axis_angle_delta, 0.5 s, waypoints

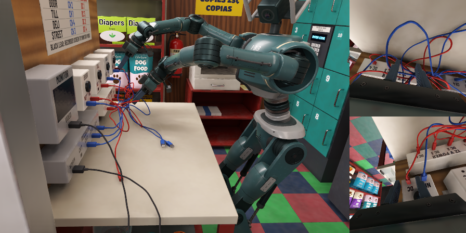R 685 -187 213, 57 0 -82, 2 100 1, 40. L 606 -6 99, 66 -1 -75, 1 100 -1, 40. Base. Camera 517 1041 456, -8 -92 -38, -100 7 4

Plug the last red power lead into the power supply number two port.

right position: -2.5 0.2 1.5; rotation: -0.16 -0.99 -0.04 0.6; gripper: 5.0
left position: -6.4 8.5 4.0; rotation: -0.03 0.18 0.98 12.0; gripper: 4.0
base: 0.0 0.0 0.0
